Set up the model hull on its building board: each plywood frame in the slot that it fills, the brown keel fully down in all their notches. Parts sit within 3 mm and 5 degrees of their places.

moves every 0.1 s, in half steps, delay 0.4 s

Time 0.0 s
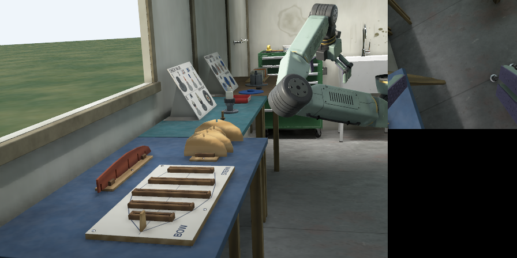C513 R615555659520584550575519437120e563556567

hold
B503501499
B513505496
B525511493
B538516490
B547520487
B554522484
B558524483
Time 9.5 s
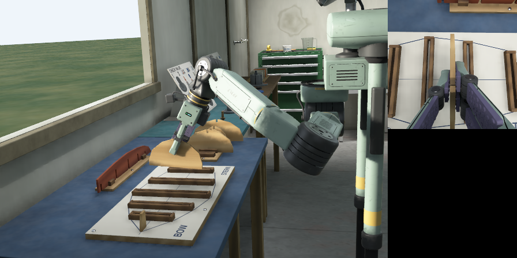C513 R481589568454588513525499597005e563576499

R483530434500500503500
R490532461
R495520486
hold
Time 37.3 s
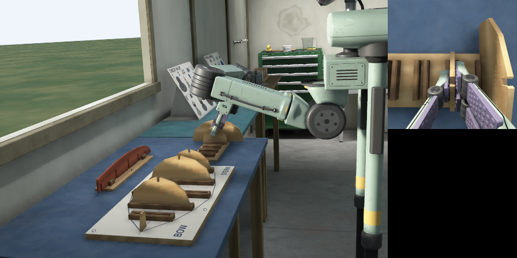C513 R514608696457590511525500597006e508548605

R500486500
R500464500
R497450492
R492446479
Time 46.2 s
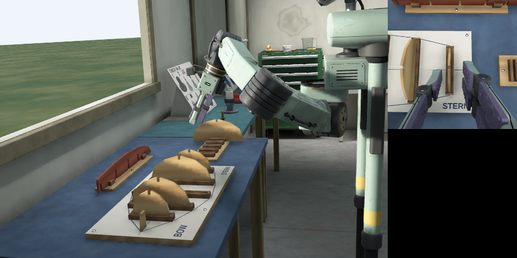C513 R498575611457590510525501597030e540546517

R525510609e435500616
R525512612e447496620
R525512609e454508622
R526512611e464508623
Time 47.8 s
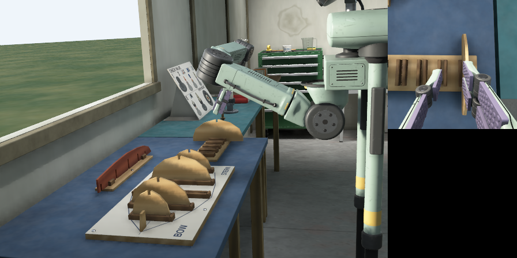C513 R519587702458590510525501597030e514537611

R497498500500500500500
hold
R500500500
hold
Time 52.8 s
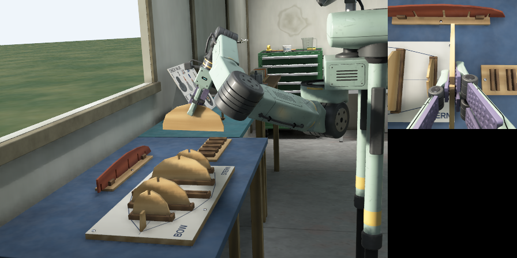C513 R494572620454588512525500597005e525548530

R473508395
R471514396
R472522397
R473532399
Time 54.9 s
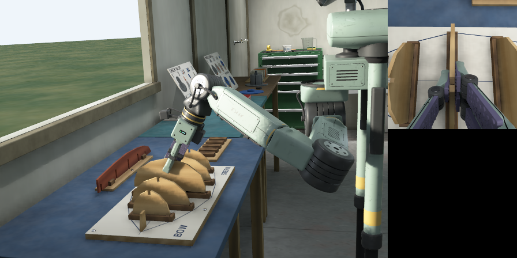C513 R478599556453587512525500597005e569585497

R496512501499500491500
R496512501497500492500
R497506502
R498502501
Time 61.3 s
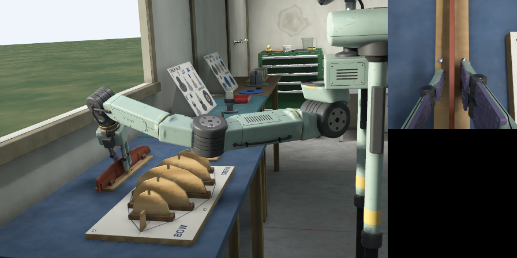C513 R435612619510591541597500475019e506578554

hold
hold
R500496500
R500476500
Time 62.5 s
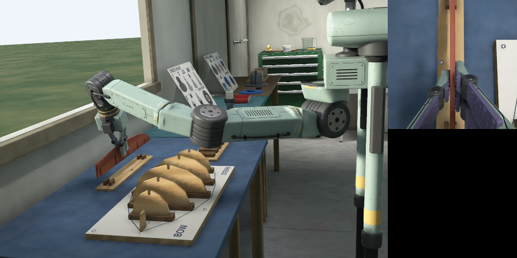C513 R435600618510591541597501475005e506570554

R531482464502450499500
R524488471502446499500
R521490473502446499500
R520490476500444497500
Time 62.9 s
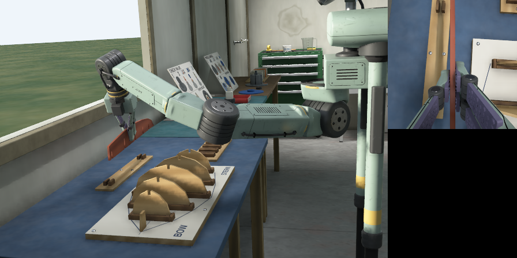C513 R446584607506591541599501484005e513566540

R520490476500444500500
R518492477500444500500e536490465
R518494477502446499500
R517494479502446499500
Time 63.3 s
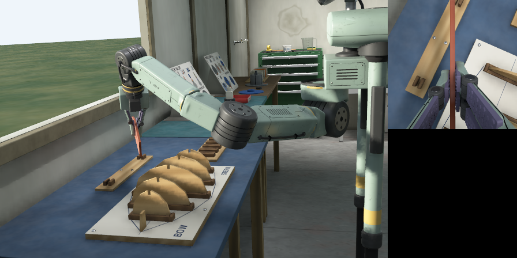C513 R452581600490591541597501522005e523566527

R517494479500446500500
R517496479499446498500
R518496477500444497500
R518496477502444499500
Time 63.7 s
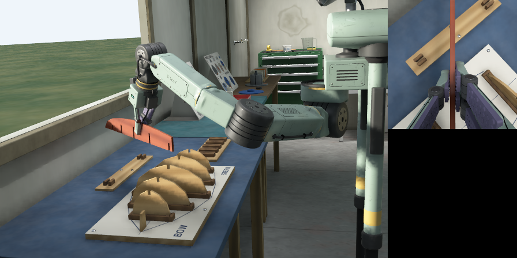C513 R456579596474591534580500560005e531563519

R517496479500446500500
R517496479500446500500
R518496480500446500500
R517496479500444500500
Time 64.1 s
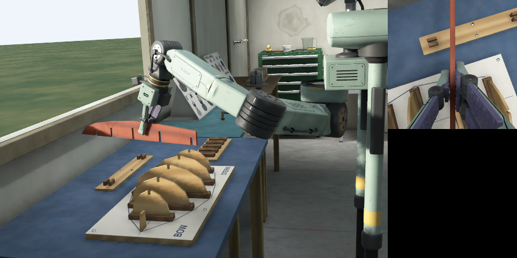C513 R459578591464591521549500587005e537557515

R518496477500444500500e507466510
R518498477499446498500
R518500477499446498500
R520498479500444500500
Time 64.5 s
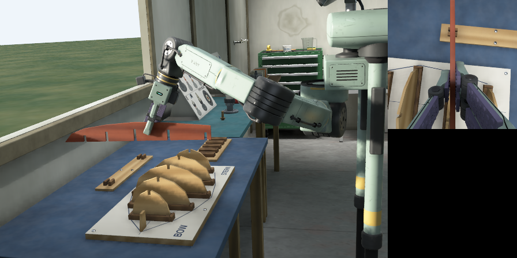C513 R463578586458591505511500599005e541549515

R520498479500444500500
R520500476500444500500
R522500475500444500500
R524500476500446500500
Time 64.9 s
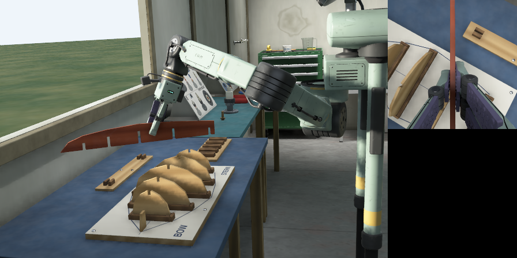C513 R467577581460591487470500595005e543541517

R526502474500446500500
R527506472500446500500
R527508472500446500500e492504503
R525514473499452498500e485526493
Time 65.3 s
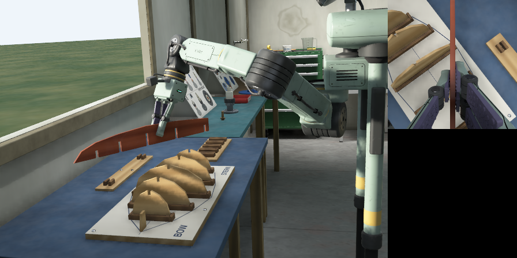C513 R471577577468591472434500575005e543535521

R522522475499460498500e489524491
R516530484500478500500
R508534494
R502522499500500500500
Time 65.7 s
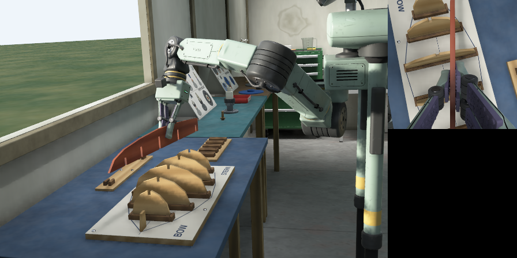C513 R477578571481591462410499543005e544532523

hold
R500500500
hold
hold
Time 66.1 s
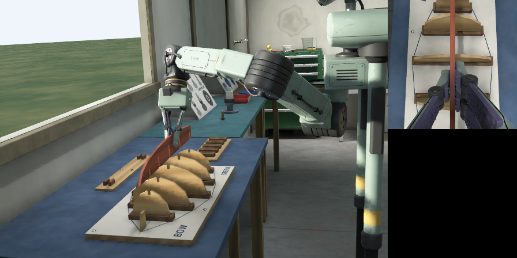C513 R481583567489591460403500525005e542536521

hold
R500500500
R500502500
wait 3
R498508501
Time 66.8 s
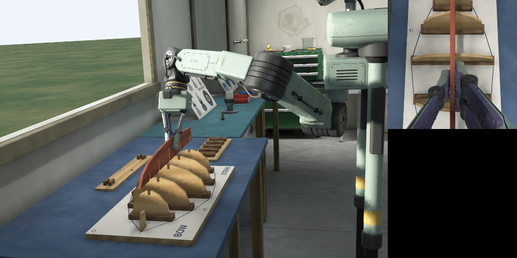C513 R481585567489591460403500526005e542536520

R498518501
R500522500
R500522500
R500522500
R500524500
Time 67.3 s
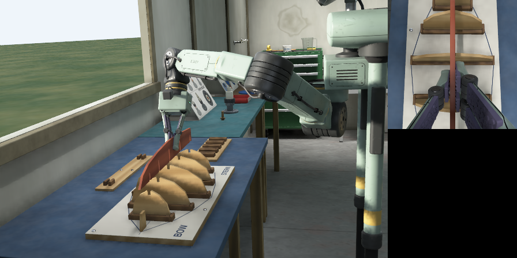C513 R481586567489591460403500526005e542537520

R500522500
R500522500
R500522500
R500524500
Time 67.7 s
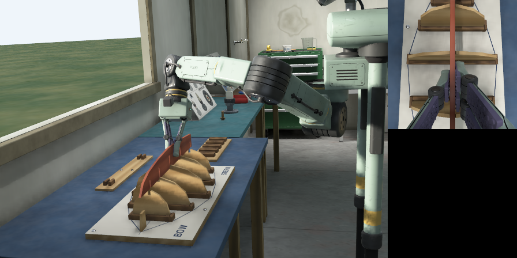C513 R480591567489591460403500526005e541539520

R500522500
R500520500
R500512500
hold
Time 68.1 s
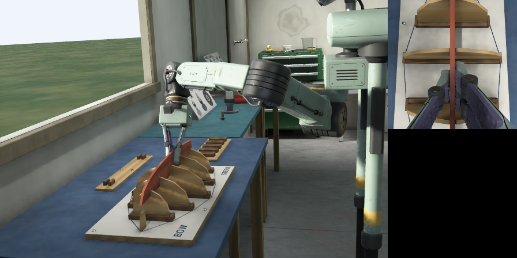C513 R480595567489591460403500525005e541541519

hold
R500500500500500500529
hold
hold
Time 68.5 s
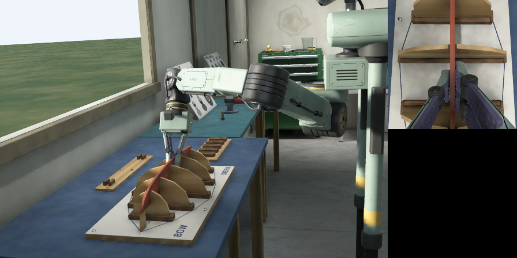C513 R480600567489591459403500525005e540542519

hold
hold
hold
hold
hold
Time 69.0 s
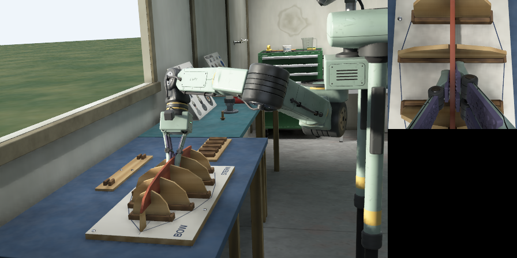C513 R480600567489591459403500526007e540542519

hold
hold
R500496500
R501478504
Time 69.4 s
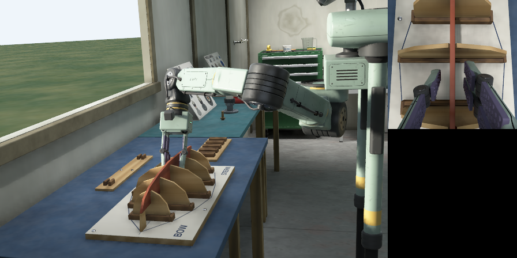C513 R480600567489591459403500526035e540542519

R502452510
R504424517
R507404520e505462521
R507394520e504460524
R504402517
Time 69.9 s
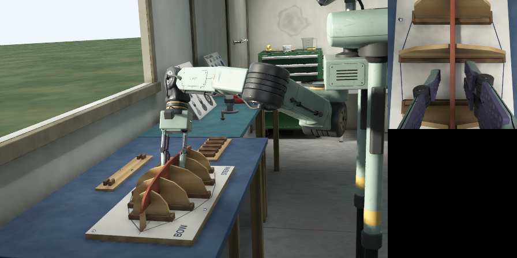C513 R480598568489591459403500526035e540541519

R504422512
R504444509
R502470506
hold
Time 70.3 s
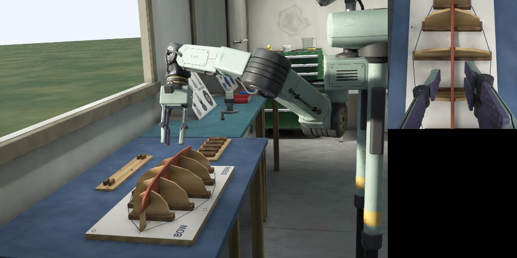C513 R482579571489591460403499526035e541533523

hold
hold
hold
hold
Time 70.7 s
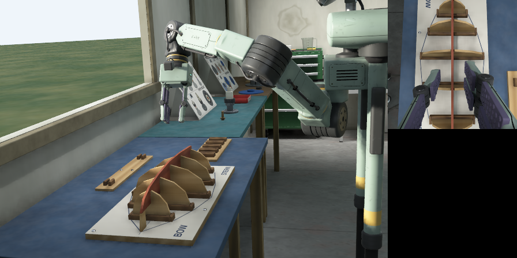C513 R482567574489591460403499526035e542528527

hold
hold
hold
hold
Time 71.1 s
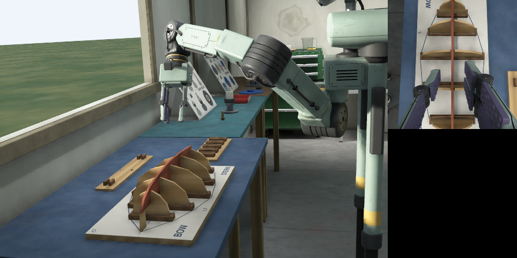C513 R482567574489591459403500526035e542528527

hold
hold
hold
hold
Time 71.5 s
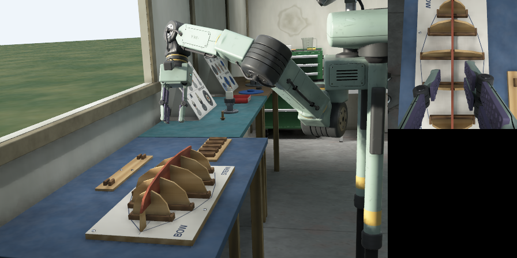C513 R482567574489591459403500525035e542528527

done
